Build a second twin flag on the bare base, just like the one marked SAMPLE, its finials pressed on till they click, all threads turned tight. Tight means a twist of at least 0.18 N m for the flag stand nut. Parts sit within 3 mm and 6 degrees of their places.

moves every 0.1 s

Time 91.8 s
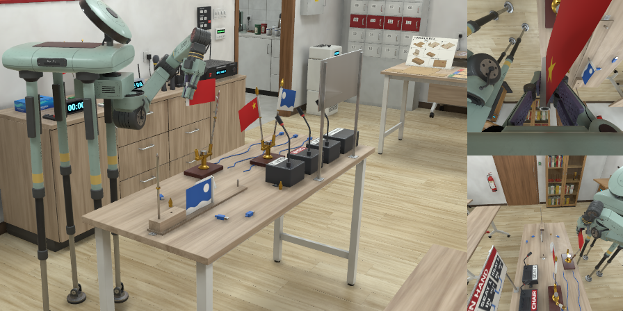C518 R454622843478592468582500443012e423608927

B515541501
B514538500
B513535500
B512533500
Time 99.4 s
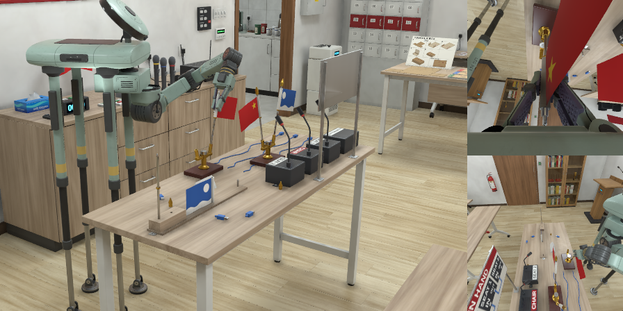C518 R483639864473579446592505461013e447629961

hold
hold
hold
hold
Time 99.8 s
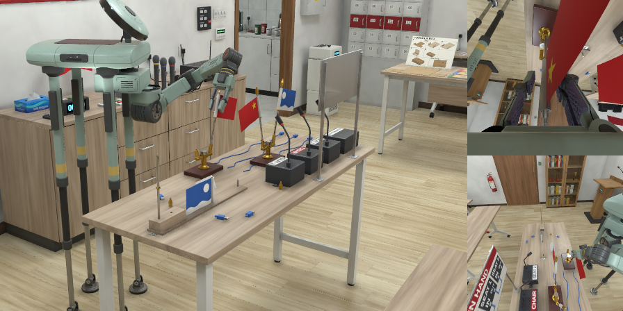C518 R483640864473580446592505461036e447629960

hold
hold
R501495502
R502489503
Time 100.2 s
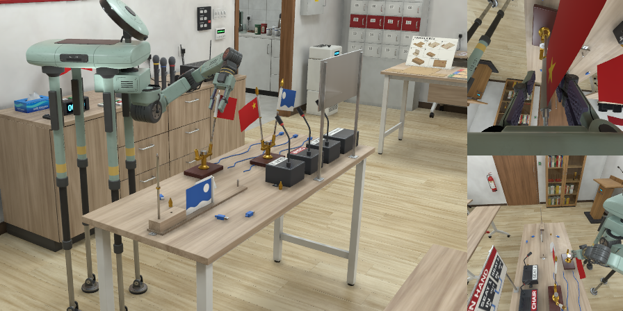C518 R483639864473580446592505461036e447629960

R503481505
R504476506
R504473506
R504472506
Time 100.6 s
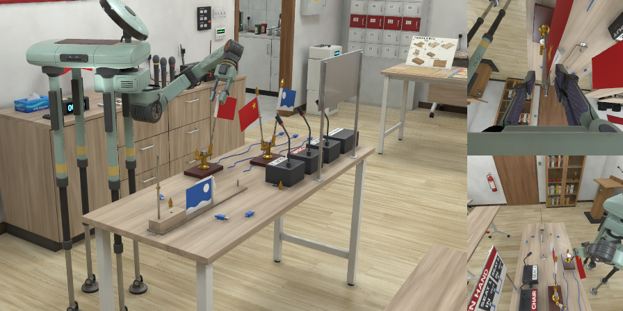C518 R485629867473580446592505461036e448624959

R505471506
R505472506
R505472507
R507472507
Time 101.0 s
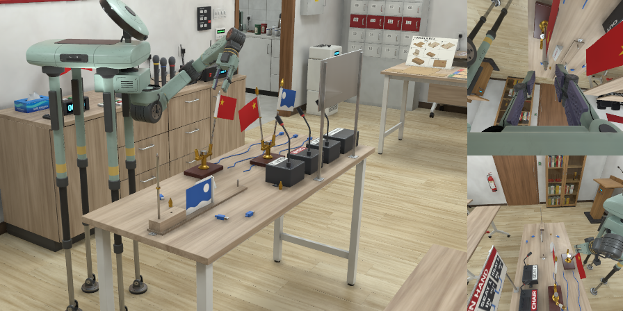C518 R487617870473580446592505461036e448617955

R509481504
R509490502
R506497501
R502499501
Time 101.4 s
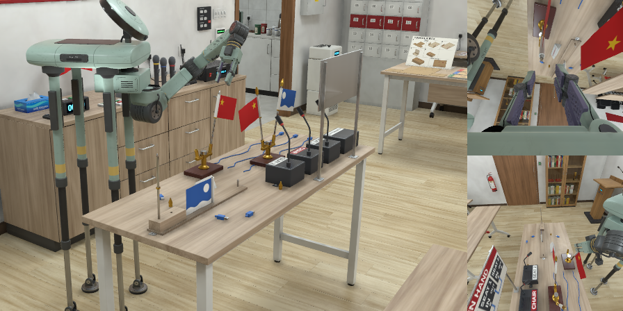C518 R490611871473580446592505461036e450614953

hold
hold
hold
B499497500
B497492500
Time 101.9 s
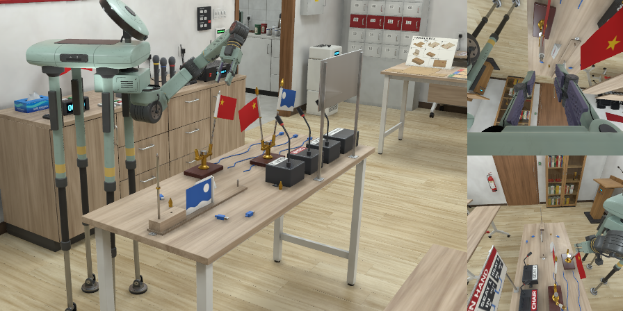C518 R490611871473580446592505461036e450614952

B494487500
B492482500
B490477500
R500500499 B488473500
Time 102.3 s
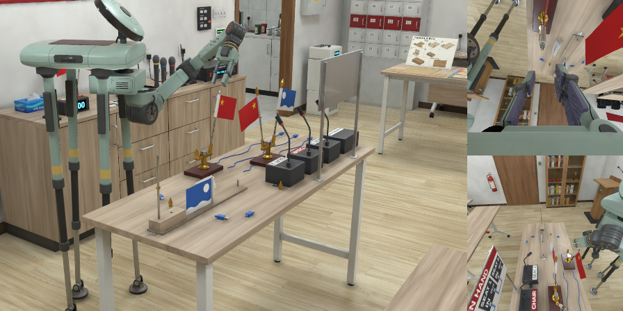C518 R485611863473580446592505461036e446614945

B486469500
B485466500
B484463500
B483461500
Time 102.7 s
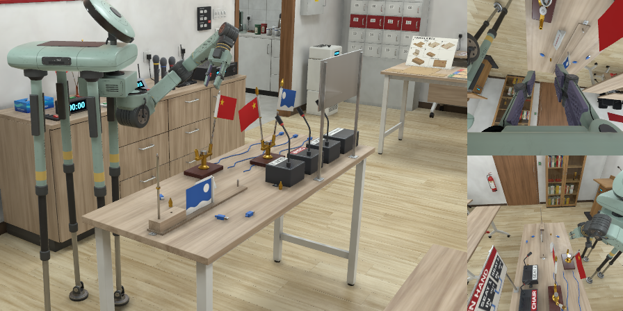C518 R477611848473580446592505461036e439614931

B481458500
B481458500
B481457500
B482458500
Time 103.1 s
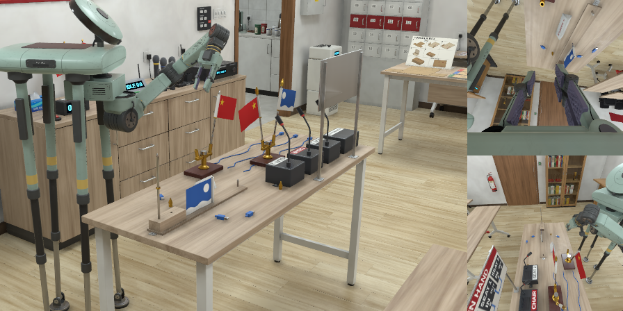C518 R468611830473580446592505461036e429614914

B481458500
B482459500
B482460500
B484464500
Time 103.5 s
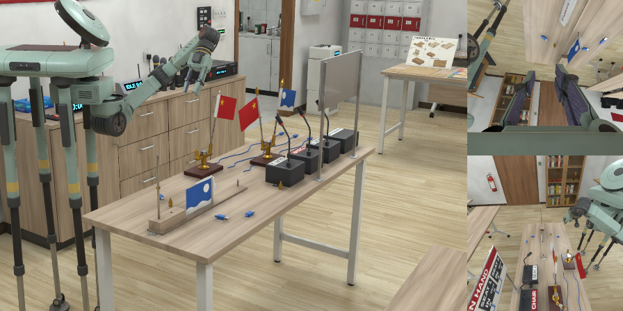C518 R458611813473580446592505461036e420614897

B486468500
B488472500
B489475500
B491479500
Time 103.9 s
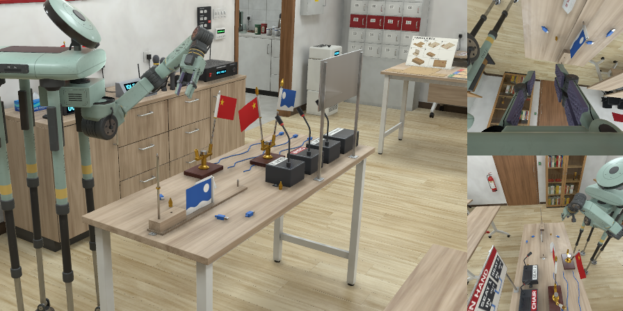C518 R452611802473580446592505461036e413614885

B493485500
B496490500
B498495500
hold
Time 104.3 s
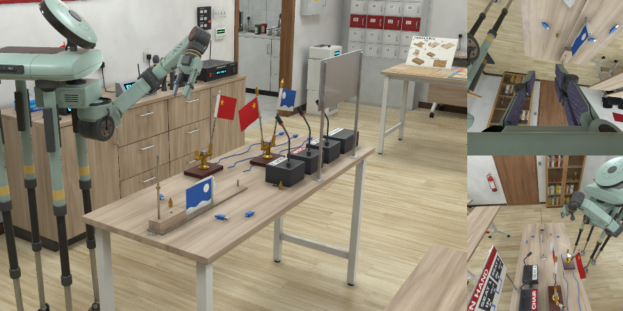C518 R450611798473580446592505461036e411614880

hold
R505504500
R512511499
R522521498501501500500
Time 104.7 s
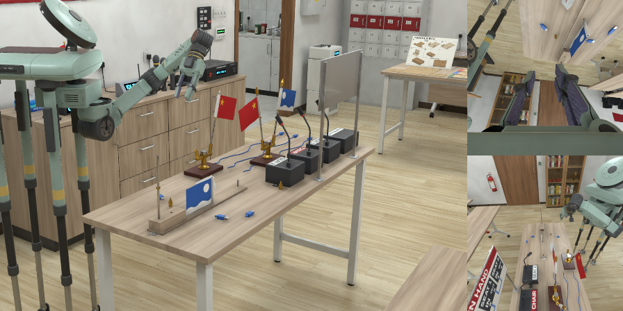C518 R454614798473580446592505461036e412615880

R532529498503502498500
R540536498508504496500
R545541498514507493500
R547543497517509490500
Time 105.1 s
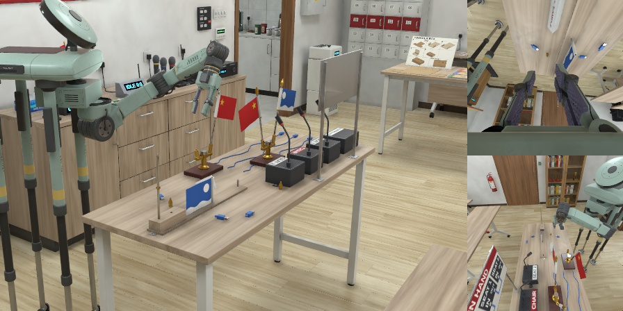C518 R472630798474588460588505454036e422617873

R546543497519510488500
R546542498519511487500
R547543498519512486500
R548542498518511485500
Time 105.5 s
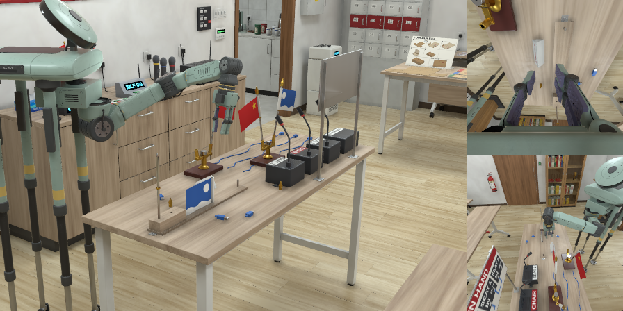C518 R491649797486598489580505441036e432616860

R549542497518511483500
R548541497516511483500
R549541496516511482500
R550541496516511482500
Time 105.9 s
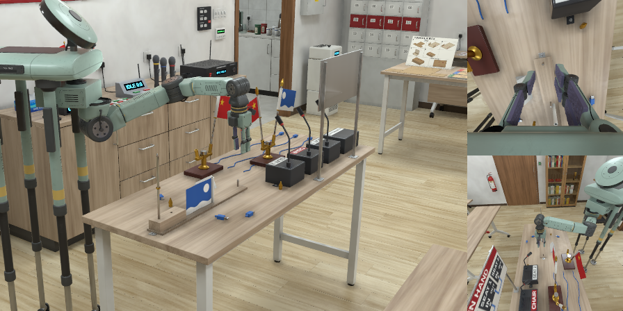C518 R512666795510599513571503429036e440618849

R550540496515512481500
R550540496513512481500
R548538495512511481500
R544534495509509485500
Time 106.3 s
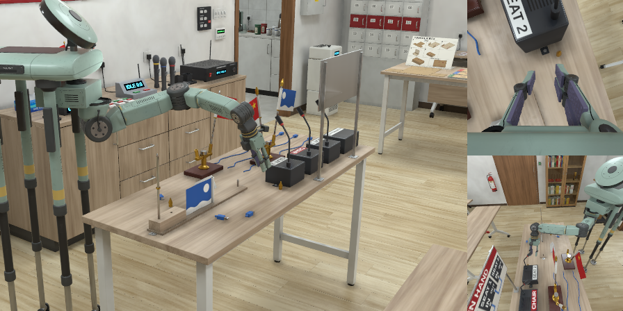C518 R533683793536589528559501419036e445624841

R539531495506506489500
R528522497502503494500
R518514498501502496500
R508505500
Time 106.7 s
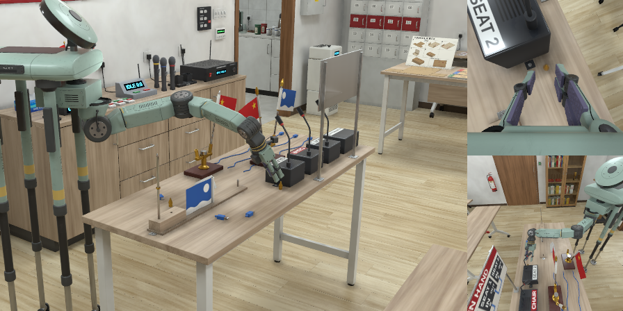C518 R543692792544585530556501417036e449631834

hold
hold
R501500500
hold
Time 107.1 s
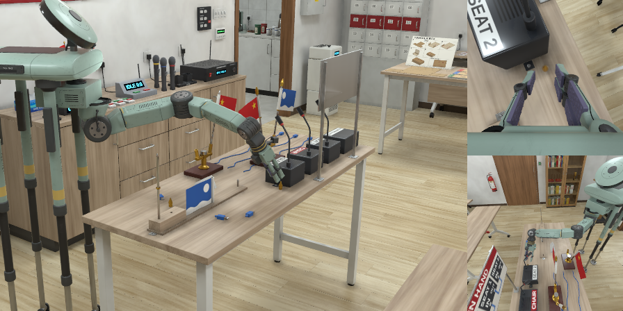C518 R544692792544585530555500417036e449631834

hold
hold
R502505501
R505511503
R509518506
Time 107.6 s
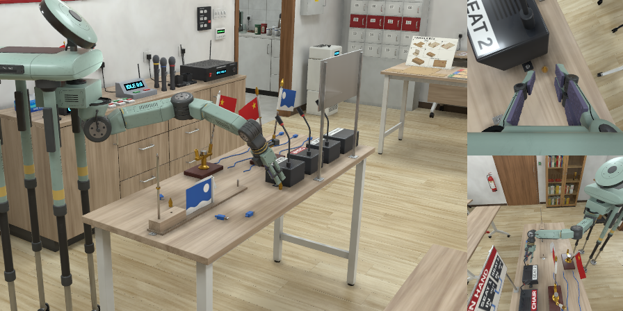C518 R545695793544585530555500417036e450633834

R512522508
R510520507
R507514504500500500500
R504506502
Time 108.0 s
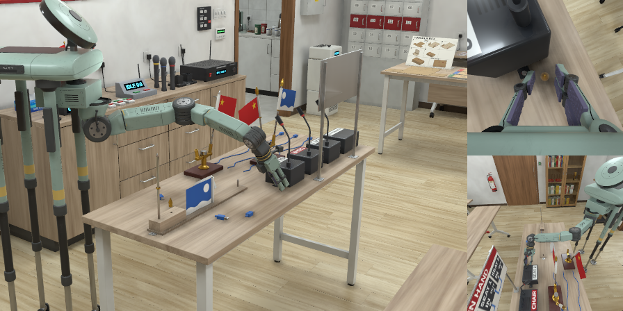C518 R549702796544585530556500417036e451638833

hold
hold
hold
R500500500500500500471
hold
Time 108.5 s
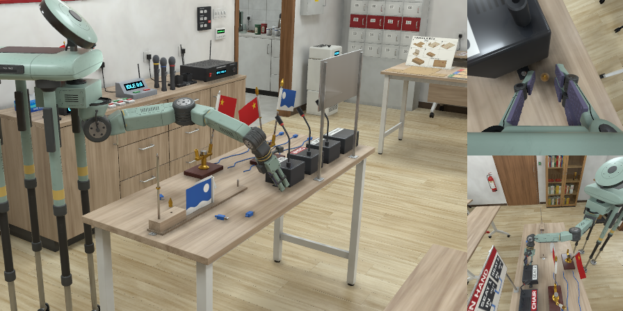C518 R549702796544585530556500417034e451638832

hold
hold
hold
hold
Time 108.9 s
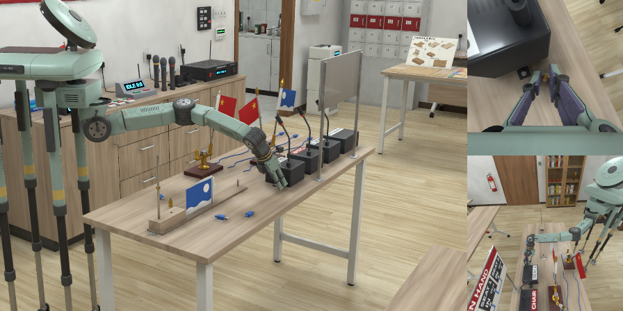C518 R549702796544585530556500417014e451638832

hold
hold
hold
hold
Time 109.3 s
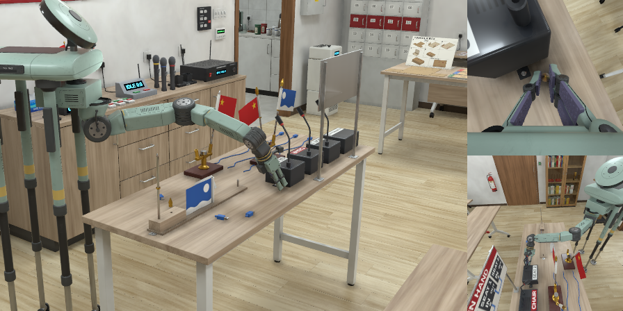C518 R549702796544585530556500417014e451638832

R500494500
R499486500
R498476497
R495467494499501500500
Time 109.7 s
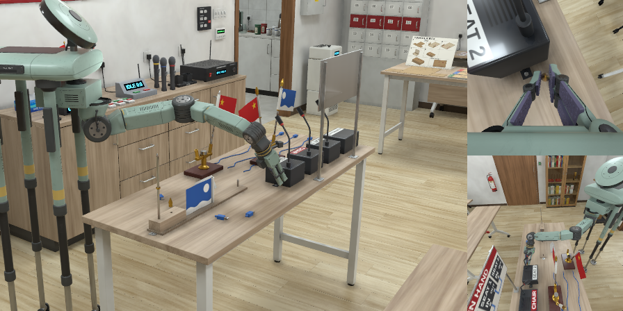C518 R548695795544585529555500417014e451636833

R489457490498506500500
R483450490497510500500
R478444493495513500500
R476443498494515501500
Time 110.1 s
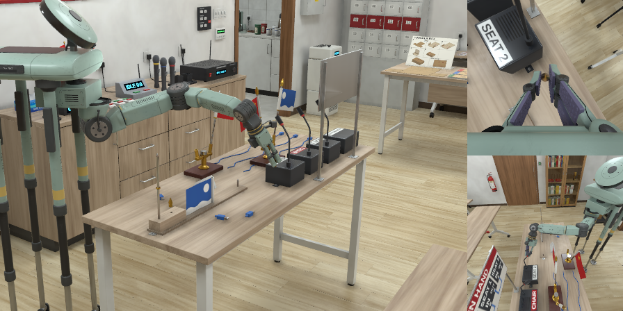C518 R541673791549586517542495409014e446624840

R474444504494516501500e478480536
R473446509494516501500e477486536
R472448514494516501500e479497536
R471449520495516502500e479500534
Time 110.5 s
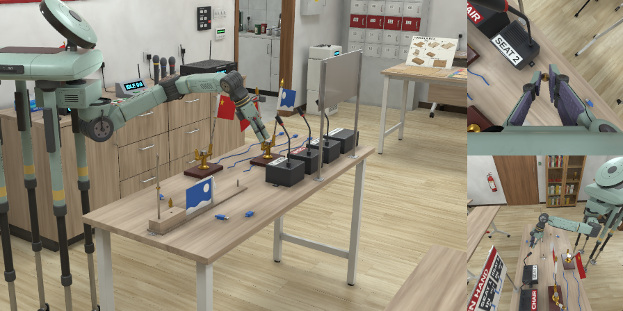C518 R529650796550586498519487403014e436618856

R471451526495516502500
R472455529494516502500
R471456534494516503500
R472459537495516503500
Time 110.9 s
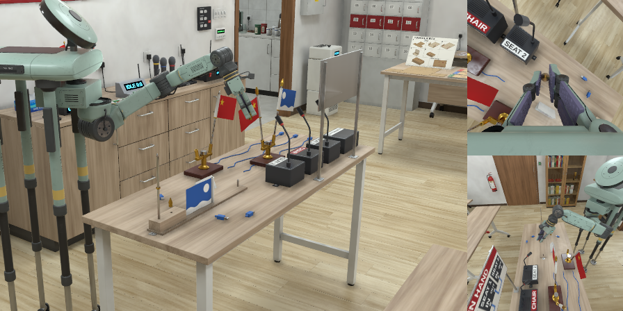C518 R516630809545587480496480402014e425617869

R472462541495515503500
R472466544496513503500
R474470547498508502500
R475473550499504501500
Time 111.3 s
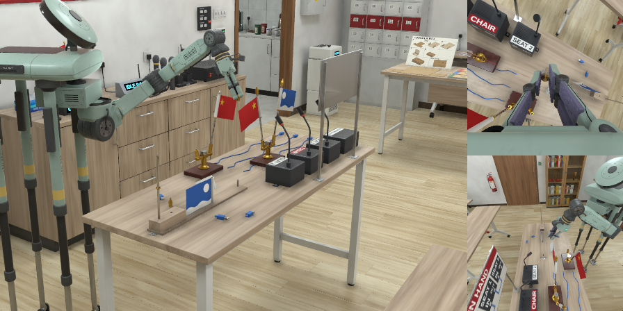C518 R504616828539587470482475405014e416616878

R475478554
R477483557
R479490559
R481496558
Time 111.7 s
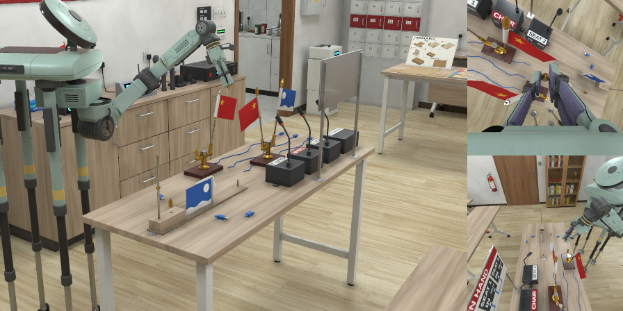C518 R494610851539587469481475405014e405616884

R485504554
R489508548
R494510534
R497508520
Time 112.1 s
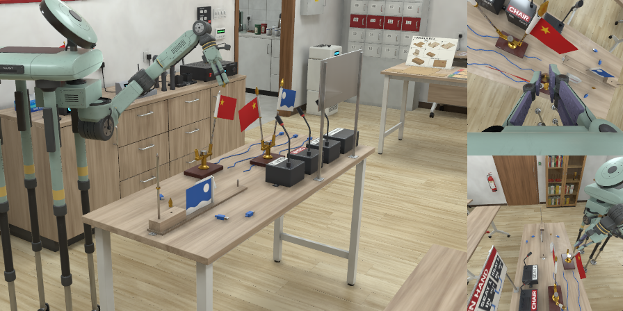C518 R490613869539587469481474405014e399619889

R499504509
hold
hold
hold
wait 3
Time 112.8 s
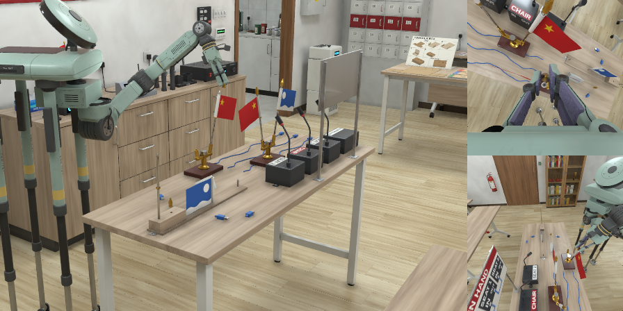C518 R490613871539587469481475405014e398619889

R495501502499500500500
R490502503498500501500
R490504503
R493506501499500500500
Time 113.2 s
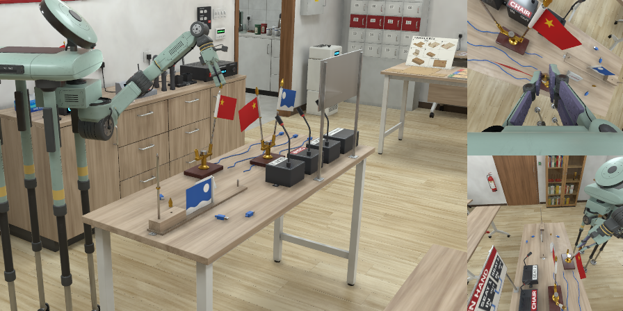C518 R487615871538587468481473406014e396621891

R496507499
R498506499
R499505499
R500504500
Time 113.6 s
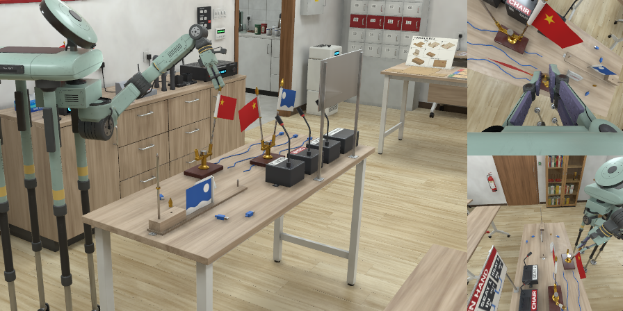C518 R486617871538586467481472406014e394623893

R500502500
hold
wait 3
R500502499
R499504499
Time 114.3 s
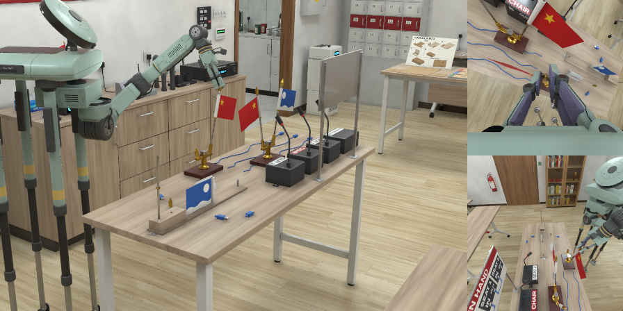C518 R486618871538586467481473406014e394623893

R499507498
R499509498
R498510498500500501500
R499512498
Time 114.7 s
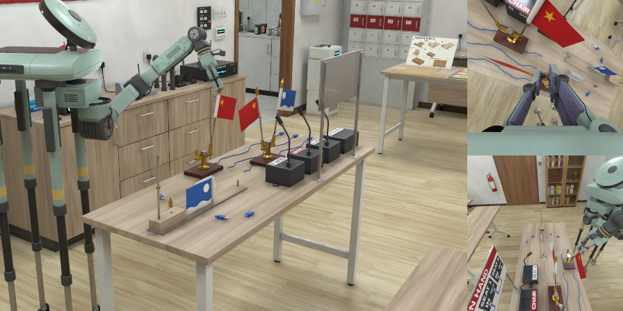C518 R485619870540586467482473406013e392625894

hold
R501509499
R502505500
R503499500
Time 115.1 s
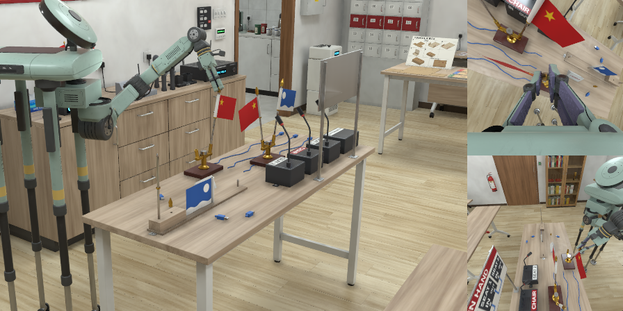C518 R485619870539586467482472406013e392625894

R503495501
R502492501
R500493502
R500497501
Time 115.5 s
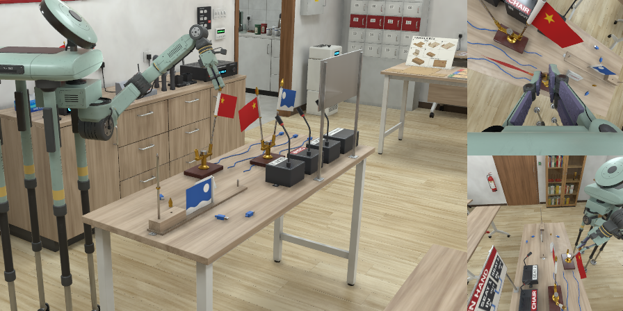C518 R486617871538586467482472406013e394623892

hold
hold
hold
R500502499
R499505499
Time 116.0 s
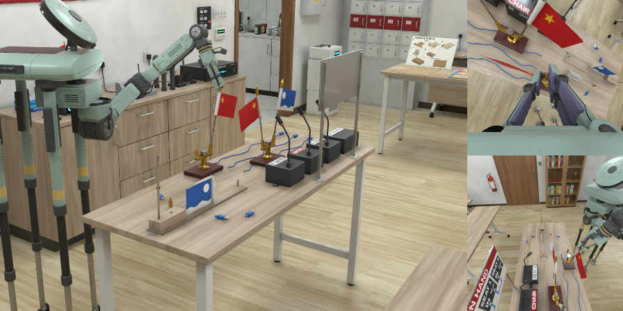C518 R486617871538586467482472406013e394623893

R499507499
R499506499
hold
R500502500
